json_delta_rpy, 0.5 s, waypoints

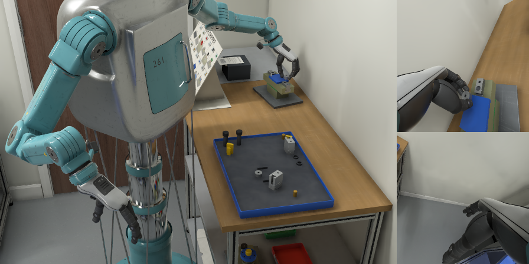R 287 -482 1093, 0 0 -100, 100 0 0, 96, tips 15 -12 123, 21 106 124, 4 106 125. L 212 741 960, 0 0 -100, -99 -17 0, 18, tips 15 -30 124, 24 -62 125, 7 -63 124. Base. Camera 910 -1150 1888, -44 73 -52, 86 51 -1

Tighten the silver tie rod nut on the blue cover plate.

{"right": {"position": {"x": -0.1, "y": -0.1, "z": 0.0}}, "left": {"position": {"x": -0.2, "y": -1.2, "z": -0.1}, "rotation": {"roll": -0.2, "pitch": 0.3, "yaw": 35.3}, "grip": 0.28, "thumb": {"thumb_x": -0.4, "thumb_y": 4.4, "thumb_z": 0.1}, "index": {"index_x": 0.0, "index_y": -5.8, "index_z": 0.2}, "middle": {"middle_x": 0.0, "middle_y": -4.3, "middle_z": 0.2}}, "base": {"forward": -0.3, "left": 0.3, "turn_left": 0.0}}
